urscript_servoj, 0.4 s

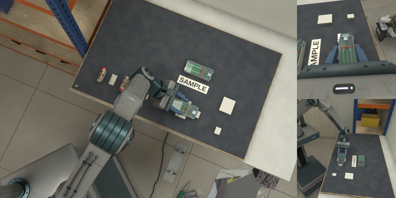R joints -24 50 12 98 103 -64 140, 617 146 51, 47 -64 -61, -79 -61 2, 46. Torso joints 490. Camera 397 20 1347, 9 16 -98, 89 -46 0
servoj([-0.4177, 0.8722, 0.2082, 1.7031, 1.7985, -1.1211, 2.4506])
rq_move(148)
set_torso([0.490])

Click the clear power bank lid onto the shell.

servoj([-0.4231, 0.9054, 0.2007, 1.6926, 1.7857, -1.1126, 2.4724])
rq_move(173)
